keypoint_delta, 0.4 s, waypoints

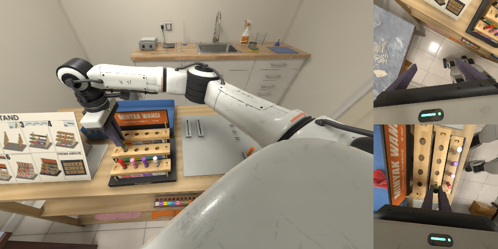R -259 386 296, 0 100 0, 8 0 -100, 15. L -450 238 -33, 0 100 0, 80 0 60, 128. Base. Head -37 45. Camera 562, 0 71 71, 100 0 0

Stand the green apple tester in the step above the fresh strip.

R500509501501501485499501514 B500500500
